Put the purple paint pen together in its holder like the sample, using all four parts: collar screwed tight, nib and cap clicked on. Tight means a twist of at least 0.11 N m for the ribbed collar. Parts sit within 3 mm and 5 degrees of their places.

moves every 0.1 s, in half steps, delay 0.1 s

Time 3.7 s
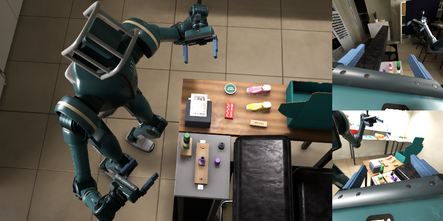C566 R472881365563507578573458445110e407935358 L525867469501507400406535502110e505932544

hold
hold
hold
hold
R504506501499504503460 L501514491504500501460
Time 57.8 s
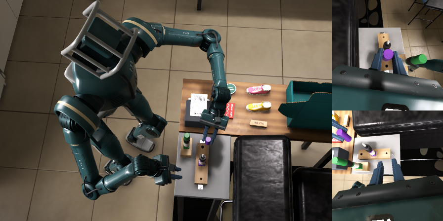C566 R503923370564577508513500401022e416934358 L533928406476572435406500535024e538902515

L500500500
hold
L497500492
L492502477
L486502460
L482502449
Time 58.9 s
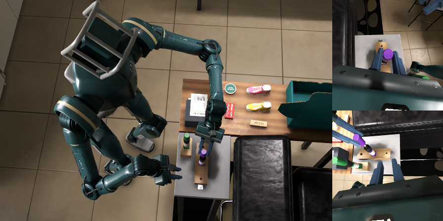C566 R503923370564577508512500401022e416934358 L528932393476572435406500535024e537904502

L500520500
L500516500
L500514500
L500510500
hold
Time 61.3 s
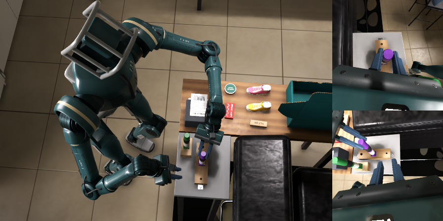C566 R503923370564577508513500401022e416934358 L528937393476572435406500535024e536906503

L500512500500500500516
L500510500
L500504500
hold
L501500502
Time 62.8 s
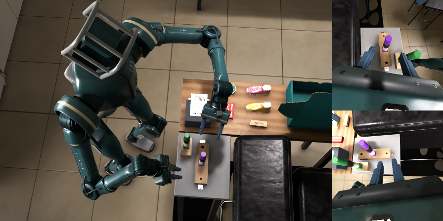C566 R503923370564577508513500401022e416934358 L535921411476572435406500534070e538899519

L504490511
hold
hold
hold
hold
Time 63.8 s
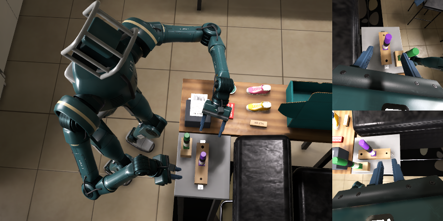C566 R503923370564577508513500401022e416934358 L536920413476572435406500535070e538898520

done
